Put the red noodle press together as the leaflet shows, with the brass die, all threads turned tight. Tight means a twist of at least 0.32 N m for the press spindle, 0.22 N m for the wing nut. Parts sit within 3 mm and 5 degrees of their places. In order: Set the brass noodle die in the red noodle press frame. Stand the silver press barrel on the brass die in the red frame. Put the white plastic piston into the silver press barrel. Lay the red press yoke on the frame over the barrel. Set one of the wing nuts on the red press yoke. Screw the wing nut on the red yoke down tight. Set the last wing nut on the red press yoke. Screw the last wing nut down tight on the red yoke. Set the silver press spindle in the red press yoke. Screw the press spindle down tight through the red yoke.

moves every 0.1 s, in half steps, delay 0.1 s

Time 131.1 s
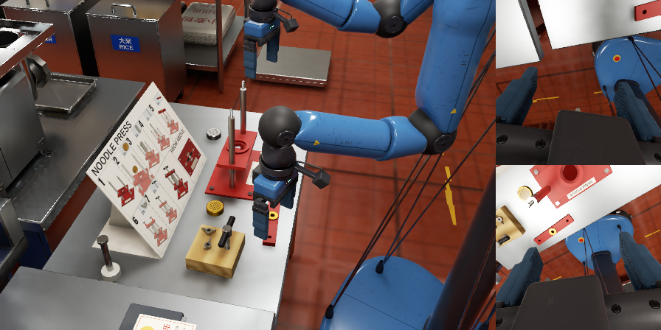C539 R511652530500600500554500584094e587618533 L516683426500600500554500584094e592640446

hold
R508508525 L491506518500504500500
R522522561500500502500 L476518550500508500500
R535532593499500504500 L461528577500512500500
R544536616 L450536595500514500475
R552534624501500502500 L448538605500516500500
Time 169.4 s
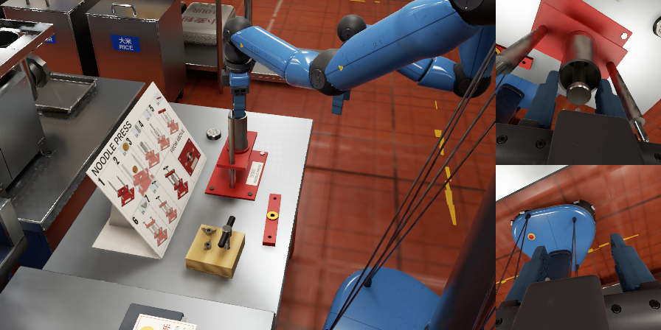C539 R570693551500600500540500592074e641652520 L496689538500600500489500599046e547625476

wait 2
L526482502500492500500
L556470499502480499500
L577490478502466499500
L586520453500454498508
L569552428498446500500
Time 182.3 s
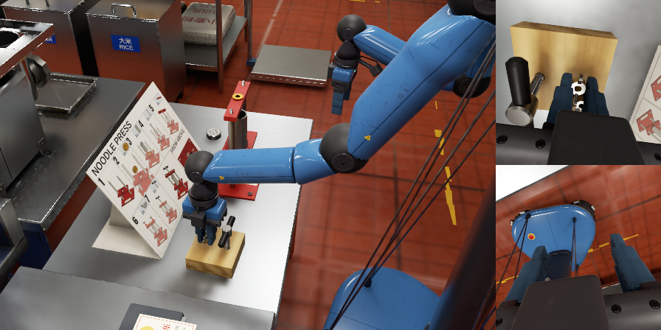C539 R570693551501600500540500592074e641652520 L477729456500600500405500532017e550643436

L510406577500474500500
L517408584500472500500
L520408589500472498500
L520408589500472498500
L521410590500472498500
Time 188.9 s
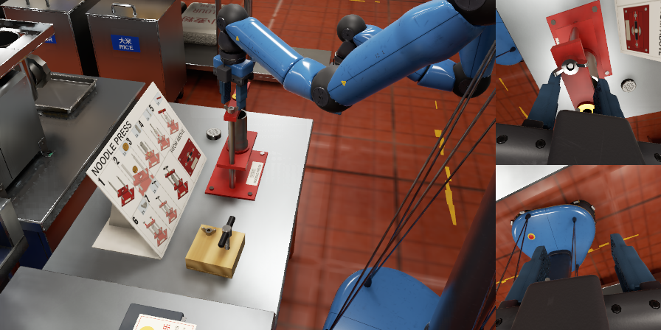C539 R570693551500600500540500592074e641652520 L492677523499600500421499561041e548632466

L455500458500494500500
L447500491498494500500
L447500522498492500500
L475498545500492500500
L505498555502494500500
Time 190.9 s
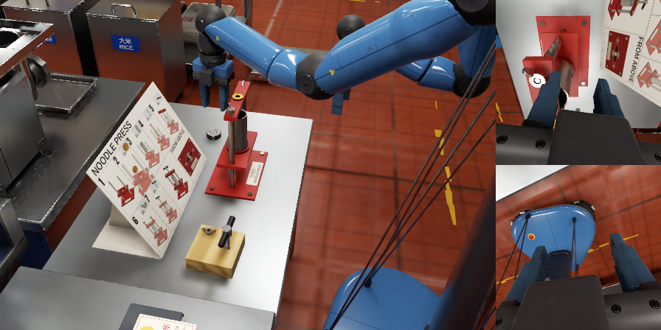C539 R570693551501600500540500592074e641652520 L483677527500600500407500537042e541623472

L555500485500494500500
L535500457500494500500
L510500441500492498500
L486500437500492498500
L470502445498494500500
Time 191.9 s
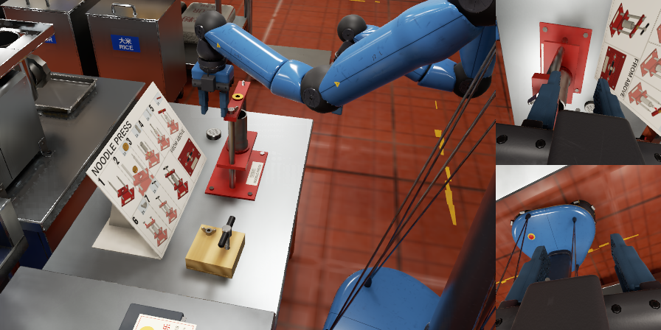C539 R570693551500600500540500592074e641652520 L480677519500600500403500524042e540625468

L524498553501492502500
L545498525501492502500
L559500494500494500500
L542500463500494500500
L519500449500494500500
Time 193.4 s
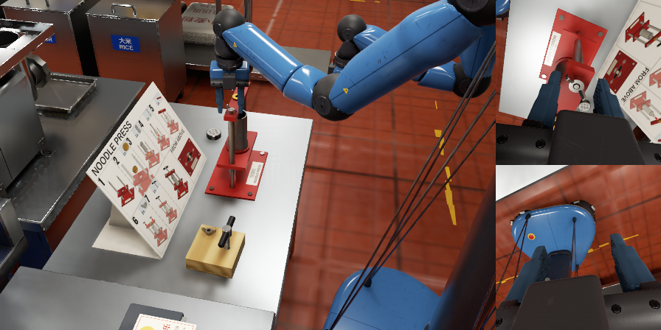C539 R570693551500600500540500592074e641652520 L492677520500600500401500489042e548633464

L500504500500464500460
L500500500500488500460
hold
L500500500500500500460
hold
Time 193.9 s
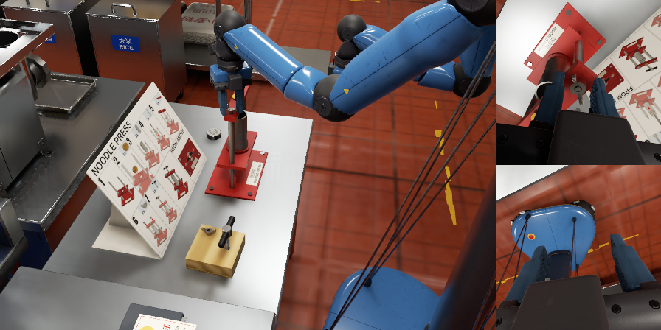C539 R570693551500600500540500592074e641652520 L492678520500600500406500467026e548633464

hold
hold
L500500500500506500500
L500500500500528500500
L500500500500550500500
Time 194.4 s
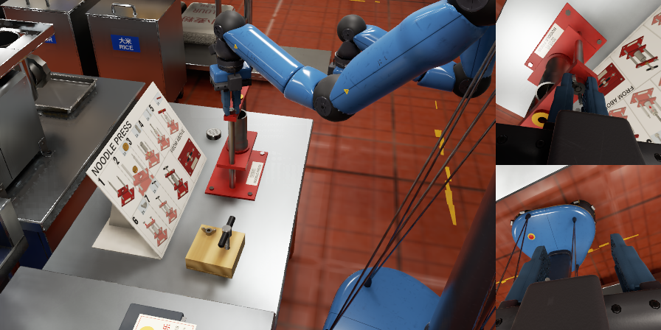C539 R570693551500600500540500592074e641652520 L492678520500600500404500471016e548633465

L500500500500562500500
L500500500500564500500
L500500500500562500500
L500500500500562500500
L500500500500564500500
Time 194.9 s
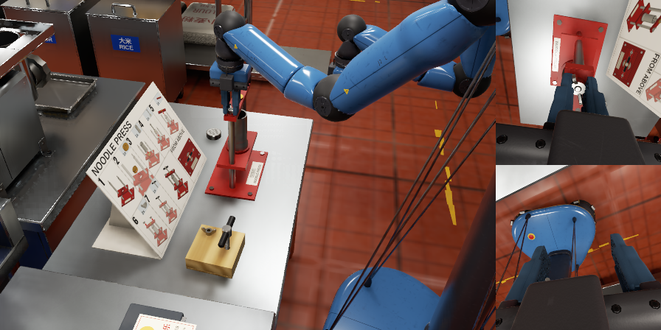C539 R570693551500600500540500592074e641652520 L492678520500600500404500528016e548633465

L500500500500560500500
L500500500500538500500
hold
hold
L500500500500504500518
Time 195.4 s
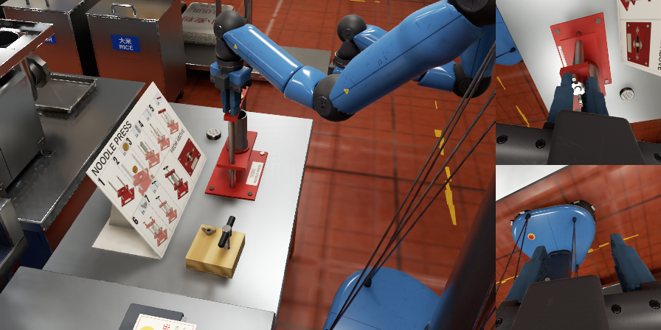C539 R570693551500600500540500592074e641652520 L492678520500600500419500558016e548633465

hold
L500498500
hold
hold
hold
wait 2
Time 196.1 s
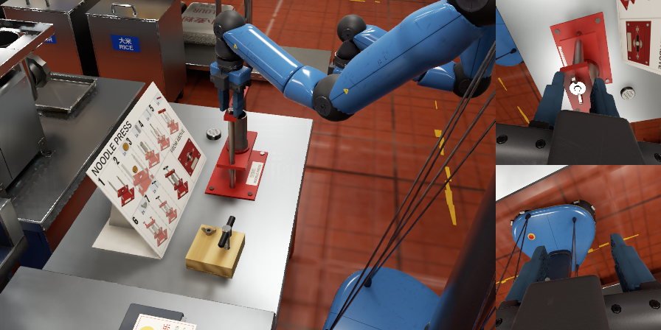C539 R570693551500600500540500592074e641652520 L492678520500600500420500559034e548633465

L493488480500514502500
L485480459500528502500
L481492444500534500500
L478510431500538500500
L481532415498542500500
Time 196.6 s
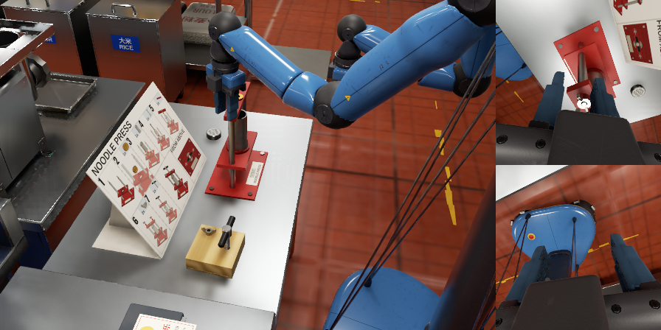C539 R570693551500600500540500592074e641652520 L488676510499600500434499575034e548635461

L484546404498548500500
L488556398500552500500
L492560397500552500500
L494562398498552500500
L493562400498552500500
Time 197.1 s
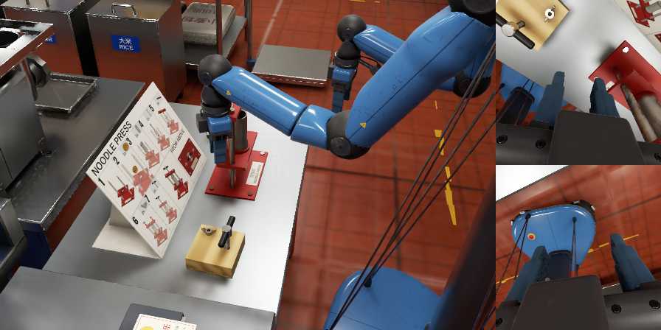C539 R570693551500600500540500592074e641652520 L484692480500600500481500598034e554644443

L493562402500550500500
L494558408500546500500
L497544427498538501500
L498530450498526501500
L498516475500514500500
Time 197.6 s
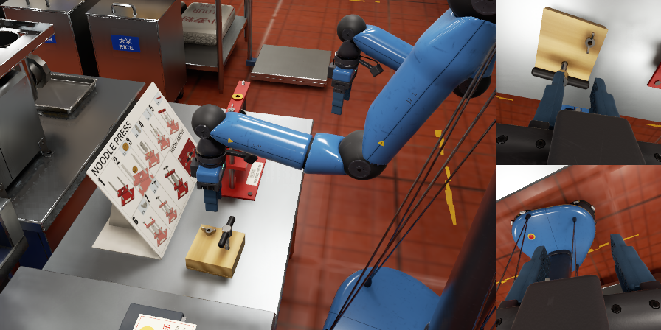C539 R570693551500600500540500592074e641652520 L483705459500600500517500598034e559647435

L499504494
hold
hold
B501499500
B506494500
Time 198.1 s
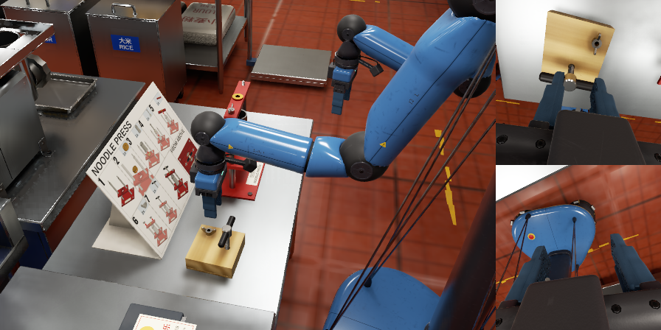C539 R570693551500600500540500592074e641652520 L482707457500600500521500598034e559647434

B512486500
B515482500
B511485500
hold
hold
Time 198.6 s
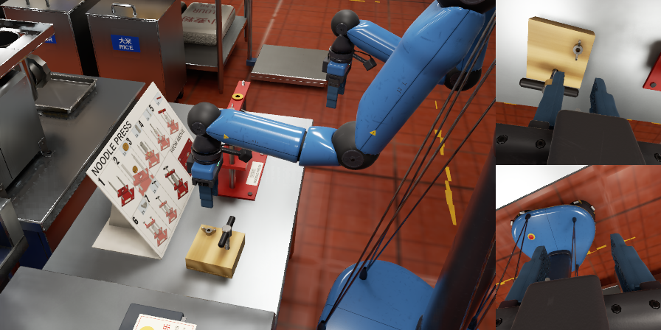C539 R567693561501600499540500592074e639652528 L480707467500600500521500598034e557647442

hold
hold
hold
hold
hold
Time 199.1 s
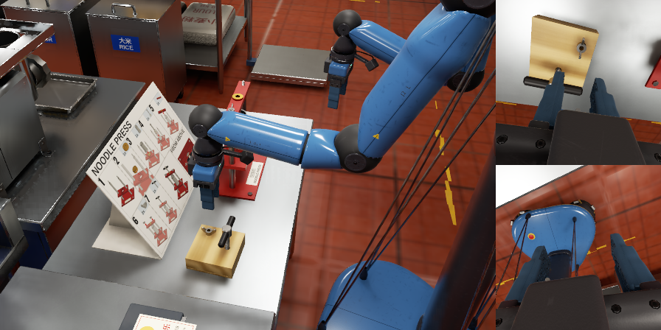C539 R568692558500600500540500592074e639652528 L480707465500600500521500598034e557647442

hold
hold
hold
L501520494
L501540496
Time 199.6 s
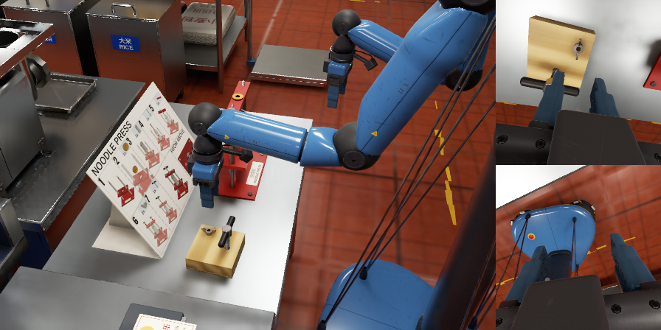C539 R568692559500600500540500592074e639652528 L480707465500600500521500598034e557647442

L500540498
L499530498
L500516498
hold
L500500498
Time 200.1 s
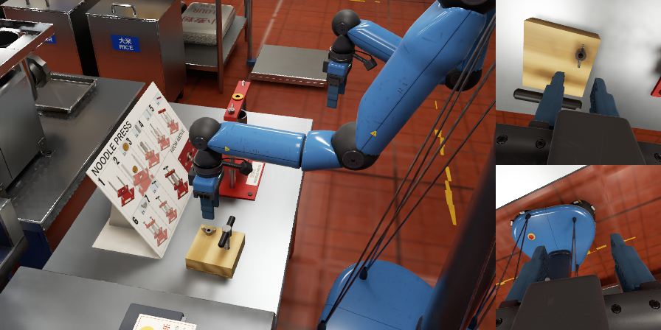C539 R568693559500600500540500592074e639652528 L480715464500600500521500598034e556647442

hold
L500504500
L495530503
L490558506
L488568505
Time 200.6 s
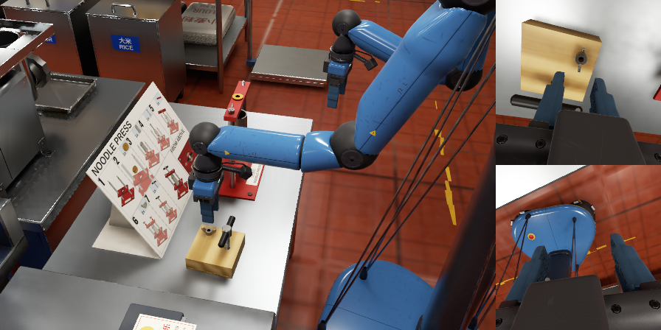C539 R568693559500600500540500592074e639652528 L480720465500600500521500598034e556647442

L491566504
L496554501
L500540500
L500520500
hold
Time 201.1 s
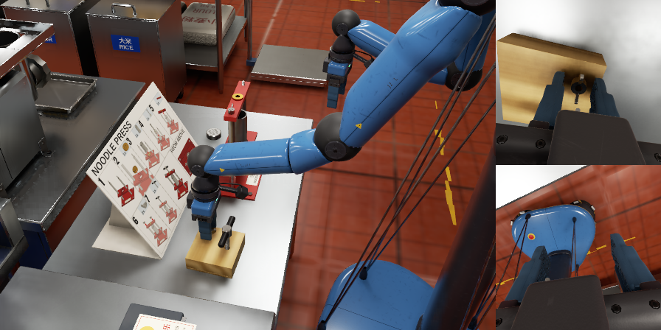C539 R568693559500600500540500592074e639652528 L478735465500600500521500598034e548643445

hold
L502500500500500500466
hold
L500500500
hold
hold
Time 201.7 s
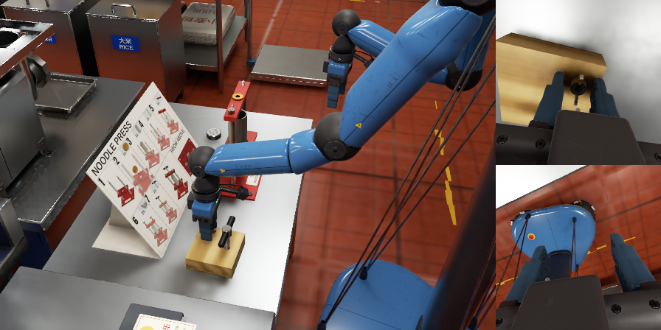C539 R568693559500600500540500592074e639652528 L478736465500600500521500598022e548643445

hold
hold
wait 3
L500468510500506500500
L498434524500514500500
L496420550500520500500
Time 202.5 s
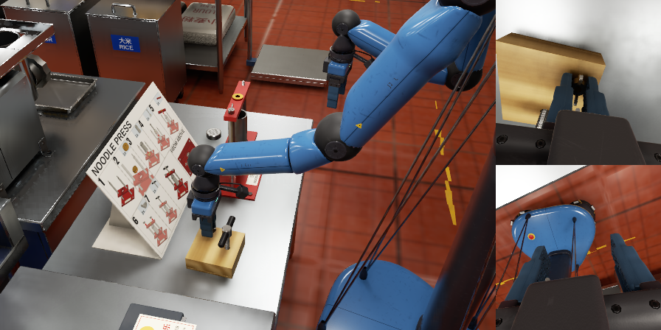C539 R568693559501600500540500592074e639652528 L478733466500600500523500597017e549644445

L492416576500526500500
L490416592500528500500
L489420596500528500500
L489424598500528500500
L489426598500528498500
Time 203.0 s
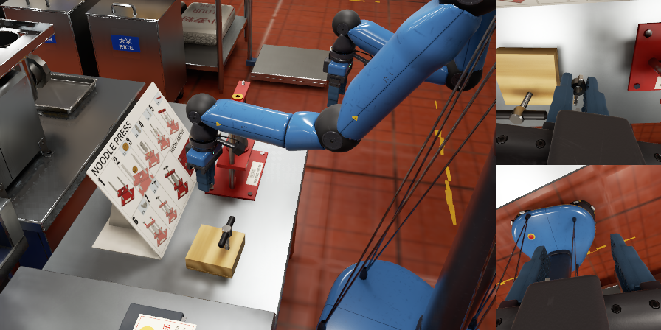C539 R568693559500600500540500592074e639652528 L476710487499600500545500589017e548642452

L492426599500526498500
L495424598500526500500
L501424597500528500500
L509424599502528500500
L520428597502528500500
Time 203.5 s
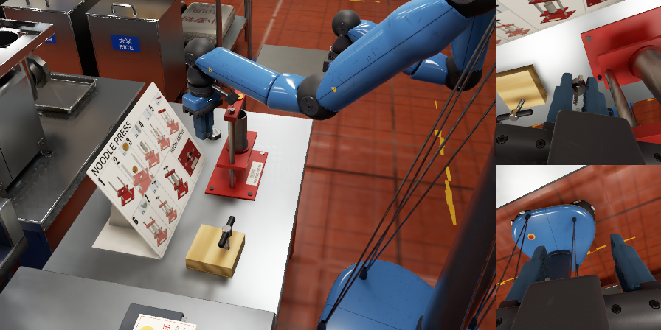C539 R568693559500600500540500592074e639652528 L475687517499600500569500572017e538629471

L530430596500530500500
L547440596500530500500
L559452595500530500500
L569470587500528498500
L573488580500526498500
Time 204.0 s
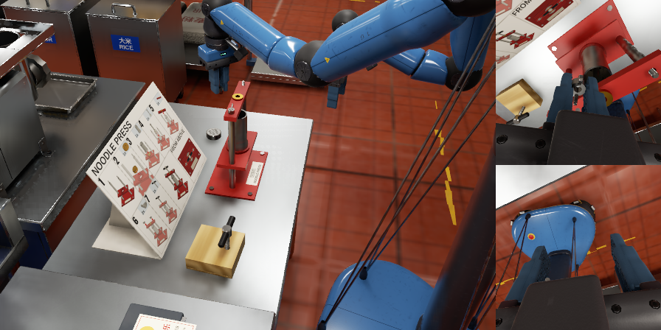C539 R568693559501600500540500592074e639652528 L485672541499600500585501552017e540622483

L561502562500520500500
L543508543500514500500
L521506522
L507502506
hold
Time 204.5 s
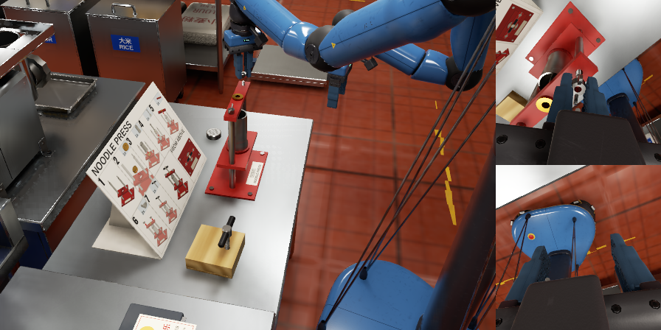C539 R568693559500600500540500592074e639652528 L499672556500600500593500537017e545619491

hold
hold
L500512500
L500526500
L500526498
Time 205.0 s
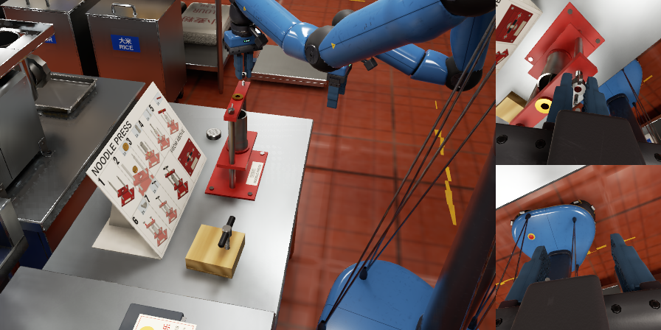C539 R568693559500600500540500592074e639652528 L499674556500600500593500537017e545619491

L498520500
L500510500
L500502498
hold
hold
L500502498500544500500
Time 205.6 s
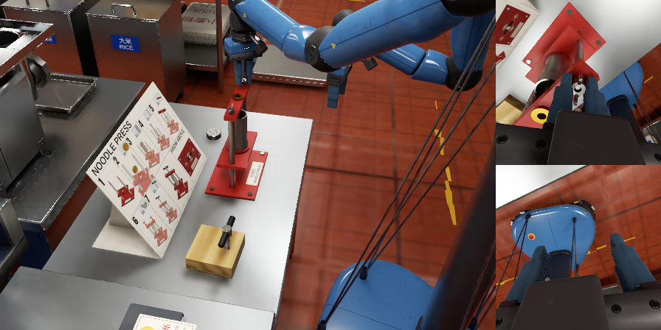C539 R568693559500600500540500592074e639652528 L499677556500600500593500537017e545619491

L500502500500588500500
L500502500500602500500
L500502498500602500500
L500502498500602500500
L500502498500596500525
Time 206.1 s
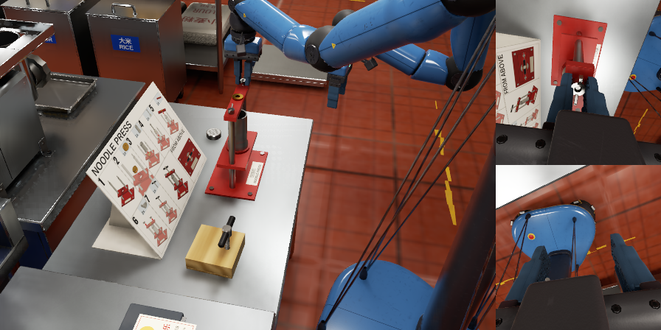C539 R568693559500600500540500592074e639652528 L499677556500600500594500467017e545619491

L500502498500560500500
L500502498500520500500
hold
hold
hold
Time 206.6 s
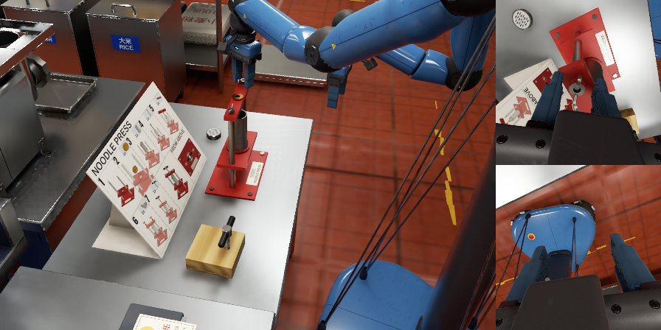C539 R568693559500600500540500592074e639652528 L499678556500600500569500428042e545619491

hold
hold
L524496512500498500500
L549494520500494500500
L556496497500492500500
L549498467500492500500
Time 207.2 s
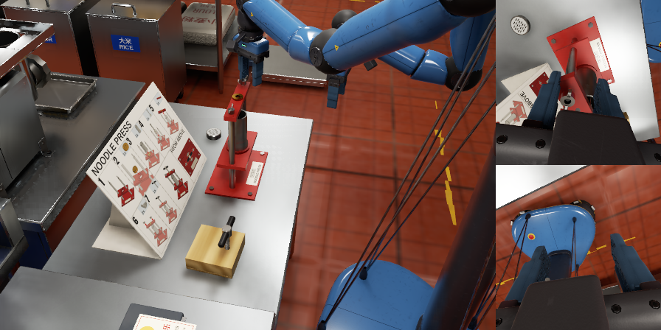C539 R568693559500600500540500592074e639652528 L507677558500600500572500431042e550623490

L518500451500494500500
L486500447500494500500
L464500452500492500500
L454502462498492500500
L450500496498492500500
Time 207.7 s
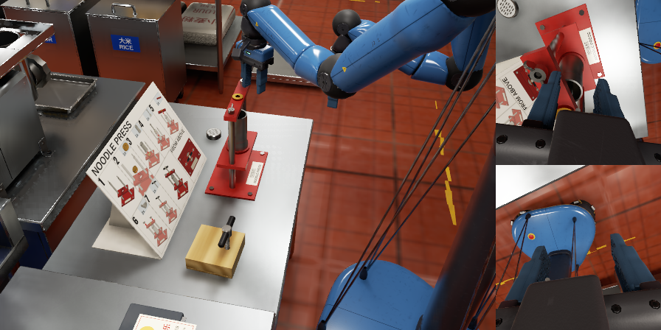C539 R568692559500600500540500592074e639652528 L505677546499600501576501435042e552630482

L451498531500492500500
L479498551500494500500
L511498556500494500500
L535498552500492500500
L547498542501492502500
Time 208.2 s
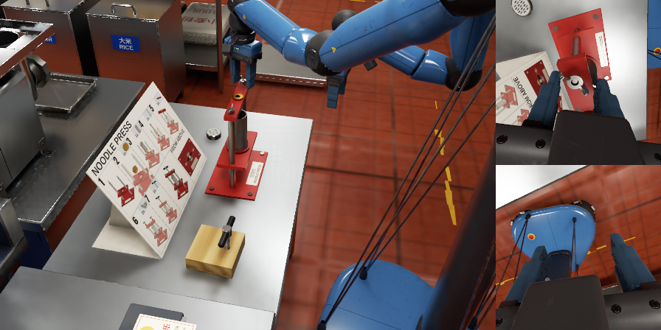C539 R568693559501600500540500592074e639652528 L501677557500600500581499441042e547619491

L553498509501494502500
L554500474500494500500
L526500453500494498500
L495500445500494498500
L472500448500492500500
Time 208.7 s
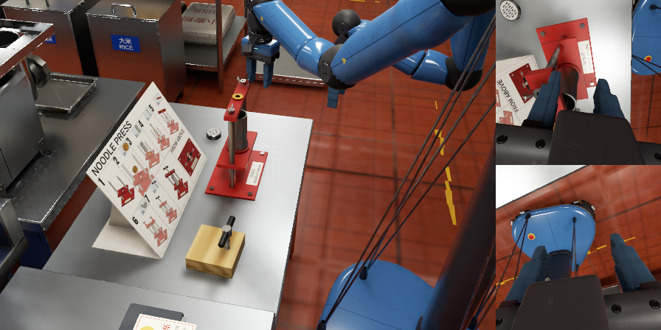C539 R568693559500600500540500592074e639652528 L510676552500600501584501446042e553629485

L461502458500492500500
L449502488498492500500
L448500520498492500500
L473498545500492500500
L502498558502494500500
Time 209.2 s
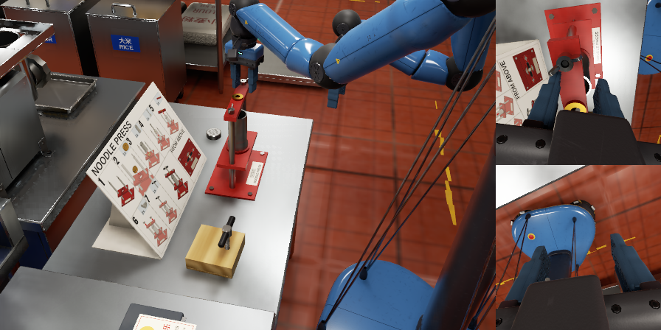C539 R568693559500600500540500592074e639652528 L499677551500600500588500453041e546623487

L525498559502494500500
L540496549500492502500
L552498517500492502500
L555500485502494500500
L535500459502494499500
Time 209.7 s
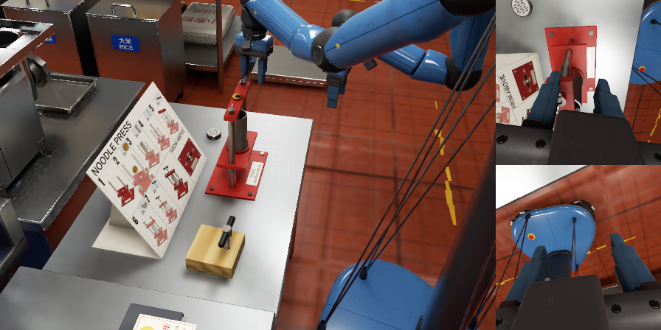C539 R568693559501600500540500592074e639652528 L508677560499600500591501458042e549620492

L505500444500494498500
L481502442498494500500
L469502449498492500500
L453500480500492500500
L445500513500492500500
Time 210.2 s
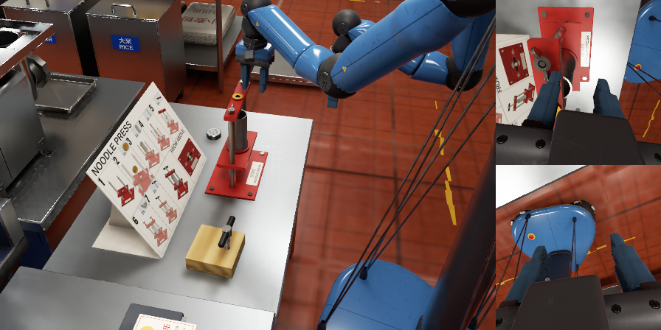C539 R568692559500600500540500592074e639652528 L506677547500600500593500464041e552630482

L465498541500492500500
L492498558500492500500
L516498561500494500500
L530496555501494502500
L547498526501494502500
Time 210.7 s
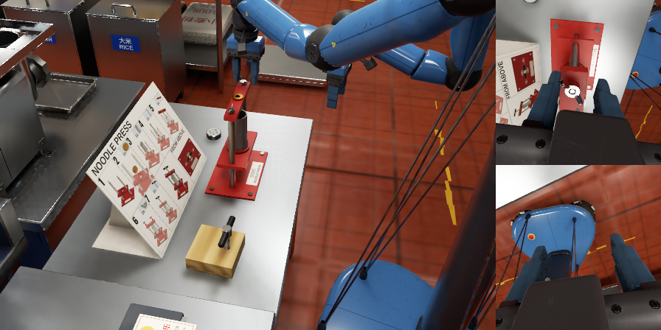C539 R568693559501600500540500592074e639652528 L502677559500600500596500471042e546618492

L557498493502494500500
L540500464500494498500
L513500446500492498500
L492502440500492500500
L476502445498492500500
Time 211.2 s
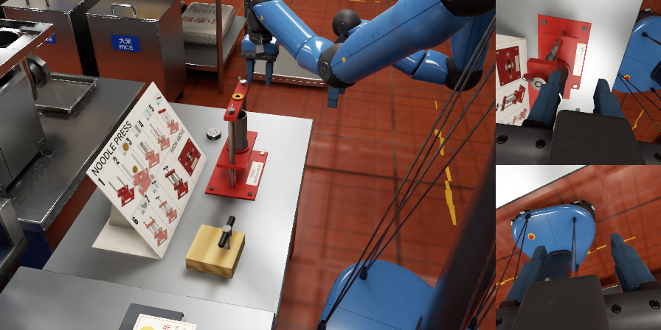C539 R568693559500600500540500592074e639652528 L510676554499600501597501477042e553627487

L457500473498494500500
L443500505500494500500
L459500535500492500500
L481498551500492500500
L497498538
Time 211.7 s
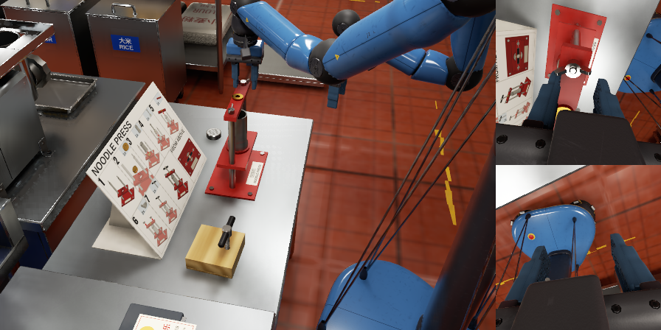C539 R568693559500600500540500592074e639652528 L500677553500600500599500484041e547624487

hold
L502498500
hold
hold
hold
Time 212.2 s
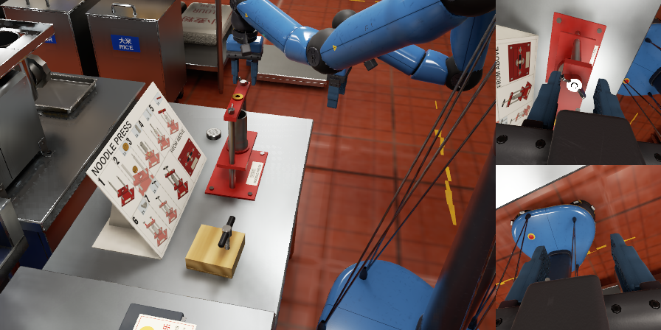C539 R568693559500600500540500592074e639652528 L500677556500600500599500485042e546620491

L496502501500474500500
L491504502500446500500
L494506501500438500500
L498506500500444500460
L500504500500466500460
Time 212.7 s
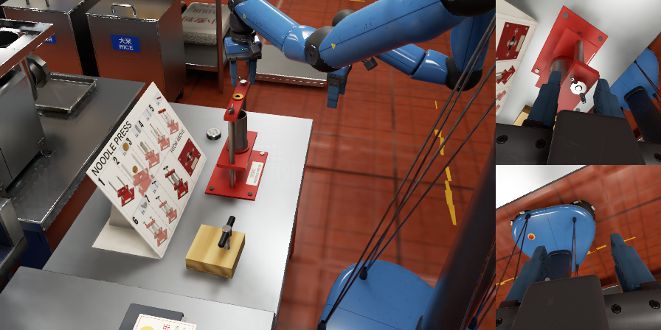C539 R568693559500600500540500592074e639652528 L499678556500600500596500527042e545619491

L500500500500488500460
L502498500500498500464
hold
hold
L500498500500506500500
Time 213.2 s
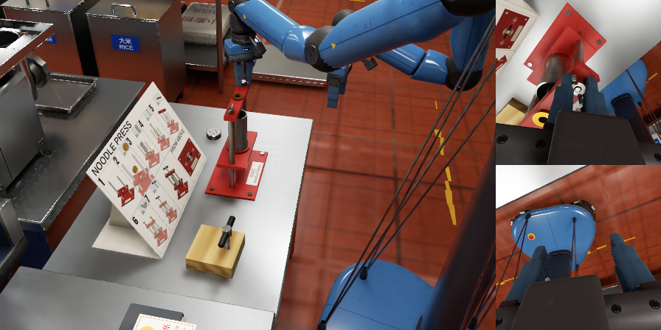C539 R568693559500600500540500592074e639652528 L499678556500600500595500532016e545619491

L500498500500528500500
L500498500500550500500
L500498500500560500500
L500498500500562500500
L500498500500564500500
